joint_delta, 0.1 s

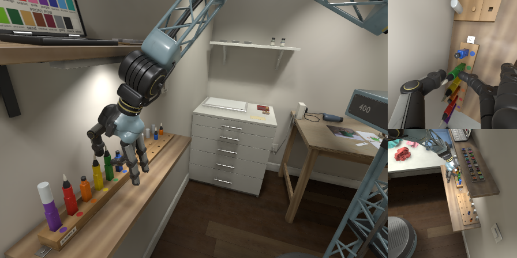R joints 28 59 38 97 87 -33 82, 875 -48 117, 44 -13 -89, -88 17 -45, 27, tips 0 -27 176, 30 113 167, 0 24 178, -30 112 167. Torso joints 695. Base. Camera 643 451 443, -3 -91 -41, -100 0 7

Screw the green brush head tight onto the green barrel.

R495496491501500508295501t500500500i500510492m500499500r500511490 B500500500
